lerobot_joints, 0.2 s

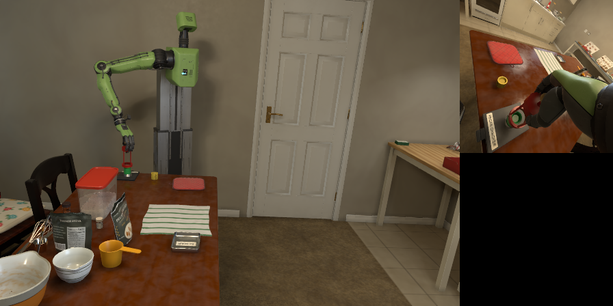R joints -57 72 105 -5 58, 262 -413 186, 0 -2 -100, 96 28 0, 51, tips 15 15 124, 21 80 126, 4 82 126, -12 76 121. Torso joints 909. Base. Camera 2306 -873 773, -84 47 -28, 47 88 6
{"j1.pos": -56.9, "j2.pos": 72.4, "j3.pos": 104.6, "j4.pos": -5.4, "j5.pos": 58.1, "grip.pos": 53, "thumb_x.pos": 15.3, "thumb_y.pos": 14.9, "thumb_z.pos": 124.4, "index_x.pos": 20.9, "index_y.pos": 80.4, "index_z.pos": 125.6, "middle_x.pos": 4.0, "middle_y.pos": 82.0, "middle_z.pos": 125.7, "ring_x.pos": -12.3, "ring_y.pos": 76.1, "ring_z.pos": 121.4, "t1.pos": 908.8, "forward.pos": 0.0, "left.pos": 0.0, "turn_left.pos": 0.0}

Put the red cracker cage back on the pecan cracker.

{"j1.pos": -56.9, "j2.pos": 72.3, "j3.pos": 104.6, "j4.pos": -5.4, "j5.pos": 58.0, "grip.pos": 38, "thumb_x.pos": 16.2, "thumb_y.pos": 35.6, "thumb_z.pos": 121.1, "index_x.pos": 20.1, "index_y.pos": 68.0, "index_z.pos": 124.3, "middle_x.pos": 4.6, "middle_y.pos": 72.7, "middle_z.pos": 124.2, "ring_x.pos": -12.2, "ring_y.pos": 75.4, "ring_z.pos": 121.3, "t1.pos": 891.2, "forward.pos": -0.1, "left.pos": 0.0, "turn_left.pos": 0.0}
